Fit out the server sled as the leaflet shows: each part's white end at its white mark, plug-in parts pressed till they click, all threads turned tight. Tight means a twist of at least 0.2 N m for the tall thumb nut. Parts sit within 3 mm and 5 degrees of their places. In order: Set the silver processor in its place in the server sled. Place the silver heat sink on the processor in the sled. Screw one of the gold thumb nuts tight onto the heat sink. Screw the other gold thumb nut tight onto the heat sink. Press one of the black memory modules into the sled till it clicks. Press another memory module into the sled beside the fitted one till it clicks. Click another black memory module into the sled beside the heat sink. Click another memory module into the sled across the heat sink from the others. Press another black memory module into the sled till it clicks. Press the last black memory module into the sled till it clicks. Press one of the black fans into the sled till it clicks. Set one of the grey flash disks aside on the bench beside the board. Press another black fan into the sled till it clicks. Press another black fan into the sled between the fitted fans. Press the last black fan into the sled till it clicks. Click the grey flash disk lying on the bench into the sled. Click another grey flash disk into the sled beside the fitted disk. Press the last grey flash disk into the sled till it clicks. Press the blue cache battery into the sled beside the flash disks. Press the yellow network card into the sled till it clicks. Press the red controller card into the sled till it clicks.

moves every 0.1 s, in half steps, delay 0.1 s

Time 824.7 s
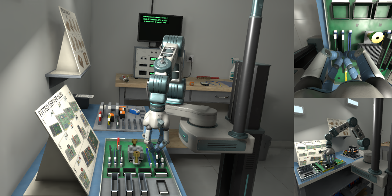C513 R516608497501600500423501563008t500487657i514500657m500514657r487500657e533508558

R500518500e498506494
R500518500e498504492
R500510500t500511494m501481489
R500506500m501481489
R500502500m501481489
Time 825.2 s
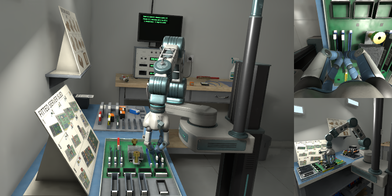C513 R516609497501600499423501563008t500487657i514500657m500514657r487500657e533509558

Rm501481489
R500502500m501481489
Rm501481489
Rm501481489
Rt500508496i486500492m501486492r513500492
Rt500503499i495500498m500495498r505500498
R500500500t500499500i501500500m500501500r499500500
Rt500497500i503500500m500503500r497500500
hold
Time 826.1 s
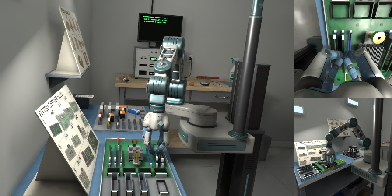C513 R516609497501600499423501563011t500485657i515500657m500516658r485500657e533508558

hold
hold
R500498500
R500496500
R500490500m500499500r498500501
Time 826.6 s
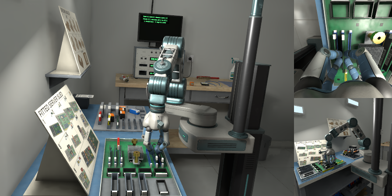C513 R516609497501600500423501563014t500484656i517500657m500518657r484500656e533508558

R502486499i499500500
R500482500
R500482500
R500488500t500499500i501500500m500501500
Rr499500500
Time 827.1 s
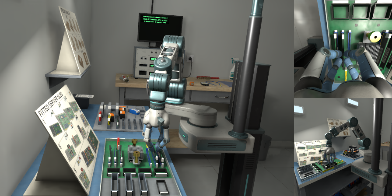C513 R516605497501600500423501563014t500483657i517500657m500517657r483500657e533507559

hold
Rt500499501m500501500
Rt500503501i496500500m500495500r504500500
Rm500495500
Rt500505500i496500500r504500500
Rt500505500i496500500m500495500r504500500
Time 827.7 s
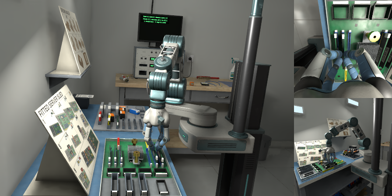C513 R516604497501600500423501563009t500486658i514500657m500514657r486500657e533507559

Rt500505500i496500500m500495500r504500500
Rt500506500i496500500m500495500r504500500
Rt500506500i495500500m500494500r505500500
Rt500505499i494500499m500494499r506500499
Ri497500499m500496498r503500499
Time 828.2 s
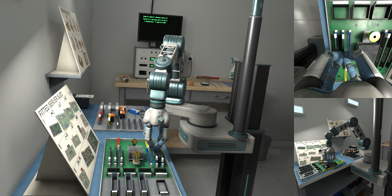C513 R516604497501600500423501563002t500490660i512500659m500511659r488500659e533507559

R500506500t500508496i492500496m500491495r508500496
R500512500501498502500
R501522502i492500496m500491496r508500496
R501528502
R499538502t500510495i487500493m500486493r514500493
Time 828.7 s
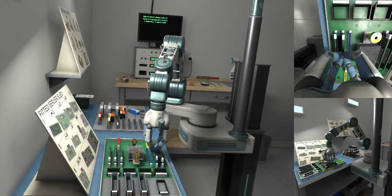C513 R516606496500600499422501563000t500491659i511500658m500510659r488500659e533508558

R499546502t500511494i486500492m500485492r515500492
R501548504t500512494i485500492m500483491r516500491
Rt500513493i484500491r517500490
R503530503t500514493i483500491m500481490r518500490
R503518503t500514492i482500490m500480489r519500489
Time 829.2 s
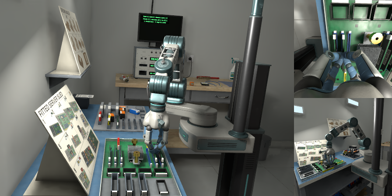C513 R516608496500600498422501562000t500491659i510500658m500510658r489500658e533508558

R503508503t500515492i480500489m500479488r520500488
R503502503t500516491i479500488m500478487r521500488
R501500504t500517491i478500487m500477486r522500487
R501502504t500518490i477500486m500476485r523500486
Rt500518489i476500485m500475484r524500485
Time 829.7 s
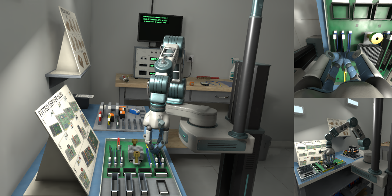C513 R516607496500600499422500562000t500491659i510500658m500510658r489500658e533508558

Rt500519488i475500484m500473483r525500484
hold
Rt500513492i482500489m500481488r518500489
Rt500501496i496500495m500496495r504500495
Rt500492499i506500499m500507499r494500499
Rt500492500i507500500m500508500r494500500
Rm500506500
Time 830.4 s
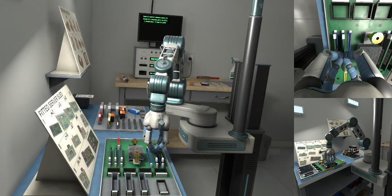C513 R516608497500600500422500563010t500485657i515500657m500514657r485500657e533508558

Rt500497500
Ri501500500
R500498500r499500500
R500488500
R499478502
R492464515
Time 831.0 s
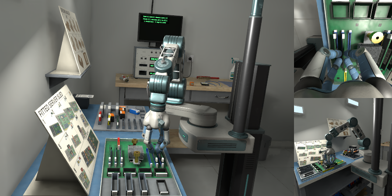C513 R516607497500600500422500563016t500482657i517500658m500517657r483500658e533508558

R484454532
R475464555500502500500
R466480577
R456492597
R449498611
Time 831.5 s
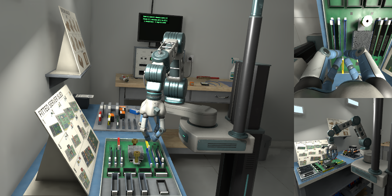C513 R510598511500600499422500563016t500482657i517500658m500517657r483500658e534502574

R447500618
R445500618502502499500
R445500618
R445500618
R448498620
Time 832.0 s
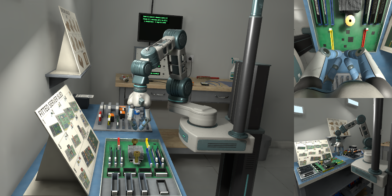C513 R495598542500600500423501564016t500482657i517500658m500517657r483500658e537499592

R448500620e508504548
R445500618e504510543
R445500618e499508538
R447500616502502501500
R449506609
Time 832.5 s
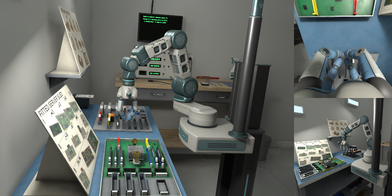C513 R480598574501600500423501564016t500482657i517500658m500517657r483500658e538500603

R457520594
R466534575
R476536551
R486528531
R494514514
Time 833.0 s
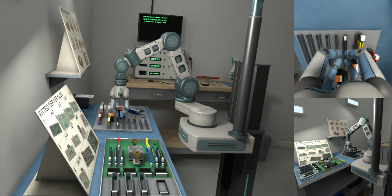C513 R470604595501600500423500564016t500482657i517500658m500517657r483500658e531504607

hold
hold
hold
hold
R499502496t500497500i504500500m500504500r496500500
R496506495
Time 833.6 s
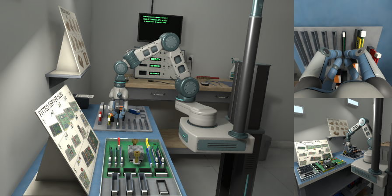C513 R470605596500600501424500564016t500482657i518500658m500517657r483500658e531504607

R494510495498500501500i503500500
R497512497
R499512498
R500512500
R500510500
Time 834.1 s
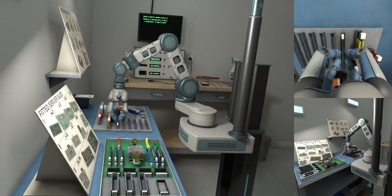C513 R469608595500600500424500564023t500479657i521500658m500521657r479500658e529505607

R500506500
hold
R500502500
hold
R500500500
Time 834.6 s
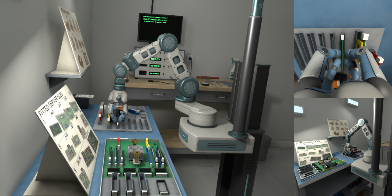C513 R469610595500600500424500564023t500479657i521500658m500521657r479500658e529505607

Rt500505500i495500500m500496500r505500500
hold
Rt500505500i495500500m500496500r506500500
Rt500505500i495500500m500496500r506500500
Rt500501500i499500500m500495500r506500500
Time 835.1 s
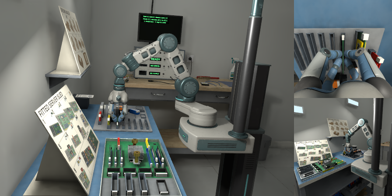C513 R469609595500600500424500564014t500485658i517500658m500517657r484500658e529505607

Rt500502499i496500498m500497499r504500498
Rt500507496i488500494m500490495r511500494
Rt500512493i481500489m500484490r517500489
Rt500513493i480500488m500481489r519500488
Ri481500489m500482490
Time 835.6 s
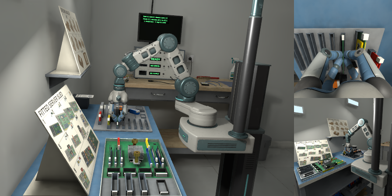C513 R469609595500600500424500564009t500487656i514500657m500515657r487500657e529505607

Rt500511494m500483490
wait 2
R500488500
R500474500
R501454498
R502438493
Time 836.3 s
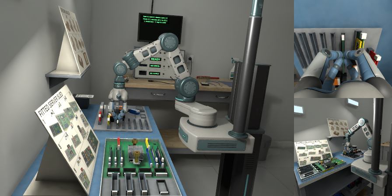C513 R469604594500600500424500564009t500487656i514500657m500515656r487500657e531503607

R508438479
R517448459
R525468436
R534486417
R541496400
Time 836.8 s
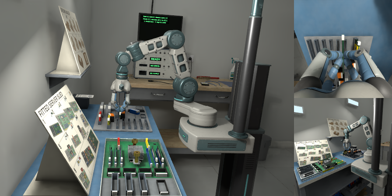C513 R475593581500600500424500565009t500487656i514500657m500515656r487500657e538500604

R544498389
R547500384499498498500
R547500384
R547500384
R549500383
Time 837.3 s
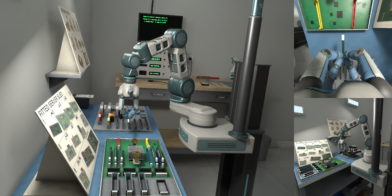C513 R487593551500600500423500564009t500487656i514500657m500515656r487500657e537499594

R549500383e489510449
R547498384e488514447
R547498384
R547502384498498501500
R546510386
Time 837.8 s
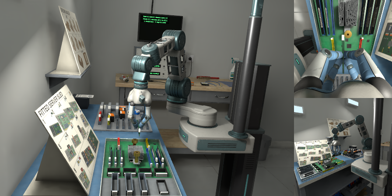C513 R501593520500600500423500564009t500487656i514500657m500515656r487500657e534501578

R543520393
R536538410
R529552429
R519546453
R510530472
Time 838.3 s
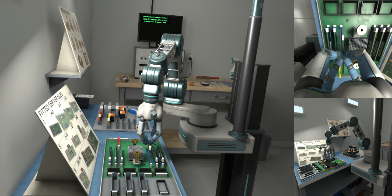C513 R510602498500600501423500563009t500487656i514500657m500515656r487500657e531507559

R505514488
R501504498
hold
hold
hold
R501504502499500498500m501482490
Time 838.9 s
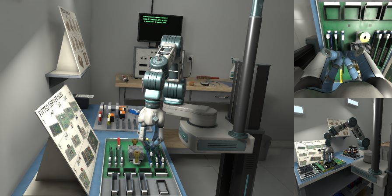C513 R511604496500600500423500563009t500487656i514500657m500515656r487500657e531507558

R501508502501500498500
R501512502
R500512500
R501508502
hold
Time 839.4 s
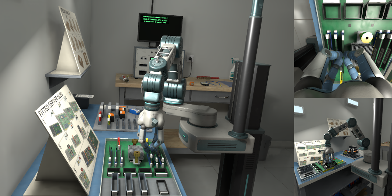C513 R511607496501600500423501563009t500487656i514500657m500514656r487500657e530508557

R500500500
R501502498t500510495m501482490
R501506498m501482490
R500510500m501482490
R501514502i482499490m501482490r518499490
R500518500i482499490m501482490r518499490
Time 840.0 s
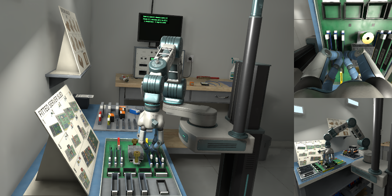C513 R511608496501600500423501563009t500487656i514500657m500514656r487500657e530509556

R501518502i482499490m501482490r517499490
R501510502i482499490m501482490r517499490
R501504502i482499490m501482490r517499490
R501500502i482499490m501482490r517499490
Ri482499490m501482490r517499490
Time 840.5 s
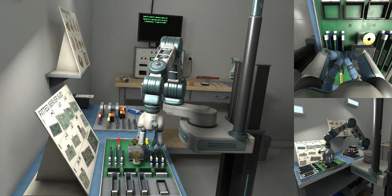C513 R511609496501600500423501563009t500487656i514500657m500514656r487500657e530509556

Ri482499490m501482490r517499490
Ri482499489m501482489r517499490
Ri482499489m501482489r517499490
Rt500508496i486499492m501486492r513499492
Rt500503499i495500498m500495498r505500498
R501500502t500499500i501500500m500501500r499500500
Rt500497500i502500500m500502500r498500500
hold
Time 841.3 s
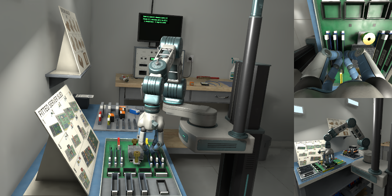C513 R511609496501600500423501563012t500485657i516500657m500516657r486500657e530509556

Rt500499500
Rr499500500
R500498500
R500494500t500499500
R500490500
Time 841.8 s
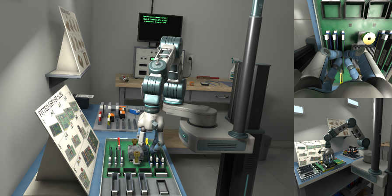C513 R511609496501600500423501563014t500484657i517500657m500517657r484500657e530509556

R500486500
R500482500
R500482500r499500500
R500488500t500499500i501500500
Rt500499500m500501500r498500500
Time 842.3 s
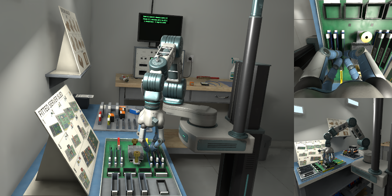C513 R511605496501600500423501563015t500483656i517500657m500517657r483500657e530508558

Rt500499501m500501501
Rt500499501
Rt500503501i496500501m500497501r504500501
Rt500505500i496500500m500495500
Rt500505500i495500500m500495500r505500500
Rt500505500i495500500m500494500r506500500
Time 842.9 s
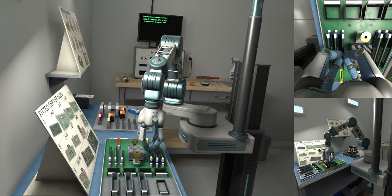C513 R511605496501600500423501563009t500487657i514500657m500514658r486500658e530508557

Rt500505500i495500500m500495500r506500500
Rt500505500i495500500m500494500r506500500
Rt500506499i494500499m500493499r507500499
R500504500t500504498i495500497m500494497r506500497
R500510500499498502500t500507497i491500496m500491496r510500495
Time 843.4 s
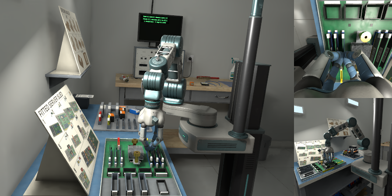C513 R511605496501600500423501563003t500489659i512500659m500511659r489500660e530508557

R500520500
R501528502m500492496
R499538502t500518489i474500484m500474483r527500483
R499544502t500530478i458500465m500458465r543500464e496520487
R498540501t500536470i451500451m500451451r550500450
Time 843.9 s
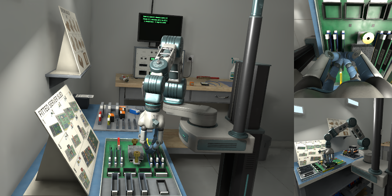C513 R511608496500600499422500563000t500491658i510500658m500509658r491500658e531509557

R498538501
R498528501t500536471i452500452
R498516501
R498506501
R499500502
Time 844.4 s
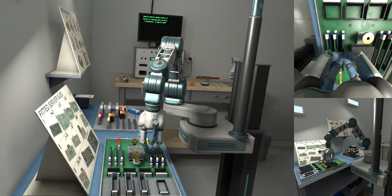C513 R511608496500600500422500562000t500491658i510500658m500509658r491500658e531509557

R499498502
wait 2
Rt500533474i455500457m500455457r546500456
Rt500518486i472500478m500472478r528500478
Rt500499497i498500495m500498495r502500495
Rt500492499i508500499m500508499r492500499
R500500500t500492501
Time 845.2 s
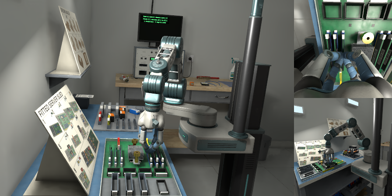C513 R511607496500600500422500563003t500489656i511500657m500511657r489500657e531509557

Ri505500501
Rt500498501m500503501
hold
R500494500
R500484500
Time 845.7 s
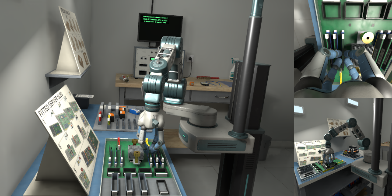C513 R511607496500600500422500563016t500482658i517500657m500517657r483500657e531509557

R500470500
R500456500
R500456500
R500468500
R500482500
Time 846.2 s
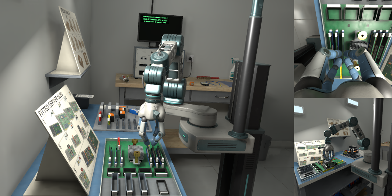C513 R511598496500600499422500563016t500482658i517500657m500517657r483500657e532506560

hold
R500498500
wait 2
Rt500496501i506500503m500504501r494500502
Rt500478506i532500508m500522506r468500508
Rt500451507i570500502m500549507r428500502
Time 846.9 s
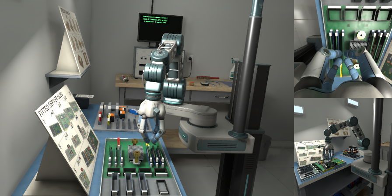C513 R511597496500600500422500563021t500480658i520500659m500520658r479500658e532506560

Rt500440500i587500486m500564500r410500484
Rt500448493i576500474m500555494r433500480
Rr464500482
Rr486500491
Ri508500493r488500491
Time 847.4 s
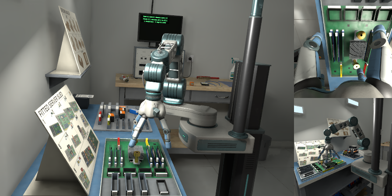C513 R511597496500600500422500563160t500408658i619500642m500590659r387500647e532506560

Ri503500497r490500492
R497494505t500512500m500489500
R496484516500498500500
R491468534500494500500t500511500m500489500r499500499
R485452555500490500500t500511500m500490499
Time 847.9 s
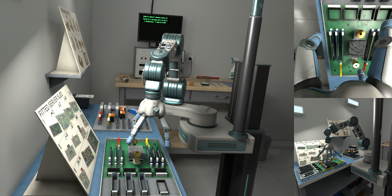C513 R510594499500600500421500562146t500418658i624500638m500583658r376500638e532504564

R478450580502486499500t500511500m500490499
R471462600502482499500t500511500m500490500
R469478614500478500500t500511500m500489500
R467492622500478500500t500511500m500488500
R466498625502478499500t500511500m500489500
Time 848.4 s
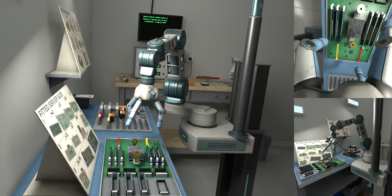C513 R503585523500600499412500548114t500435658i624500638m500568658r376500638e538498586

R466500623502478499500t500511500m500489500
R466500623502478499500t500512500m500488500
R466498625502478501500t500512500m500488500
R466498623502478501500t500512500m500488500
R466500623502476499500t500513500m500488500
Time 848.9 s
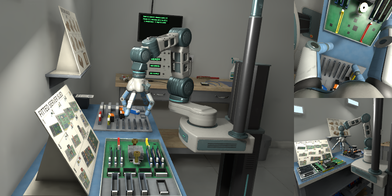C513 R493585557500600499404500529078t500453658i624500638m500550658r376500638e546497602

R464500623502476499500t500513500m500487500
R464500623502478499500t500512500m500487500
R466500623502478501500t500506500m500487500
R466500623502478501500t500505498m500493498
R466502623502478501500t500516493i496500504m500478490r504500503e489510526
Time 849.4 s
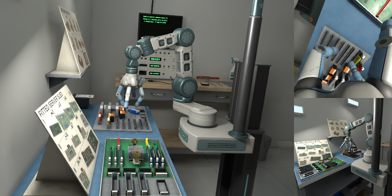C513 R484585590500600500400500507043t500470658i624500638m500532658r376500638e549497610

R464510619502478499500t500505498i499500501m500492497r501500501
R469526607502480499500t500509497i495500504m500484494r505500504
R472546588502484501500t500492504i502500498m500509505r498500498
R479550564502488501500
R487538541501492502500m500511505
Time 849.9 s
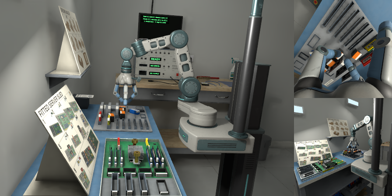C513 R476592618501600500401501490025t500477656i622500640m500521654r378500640e542500616

R492522521
R496510507
hold
hold
hold
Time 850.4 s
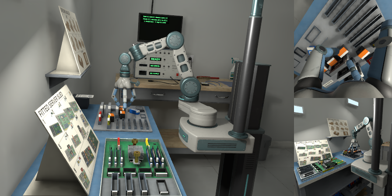C513 R474596622500600500401500487037t500472657i624500638m500528658r376500638e540501617

hold
R499506496
R496516495
R494528495
R495536497500498500500
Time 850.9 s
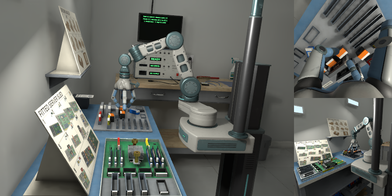C513 R474599621500600500401500487037t500472657i624500638m500528658r376500638e538502617

R498540499
R500540500
R502530499
R500518500
R500508500
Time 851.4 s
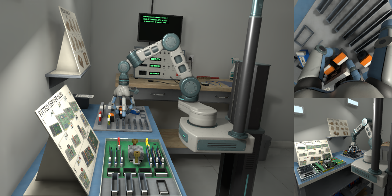C513 R474608621500600500401500486037t500472658i624500638m500528658r376500638e534504617

hold
hold
Rt500505500m500495500
hold
Rt500505500m500495500
Rt500505500m500495500
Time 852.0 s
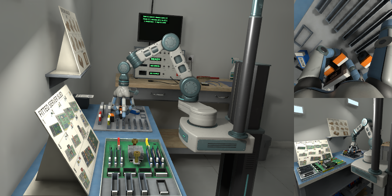C513 R473608621500600500401500486029t500476658i624500638m500524658r376500638e534504617

Rt500505500m500495500
Rt500501499m500498499
Rt500509495i497500502m500485492r503500503
Rt500518489i493500506m500472483r505500504
Rt500524486m500464476r507500506
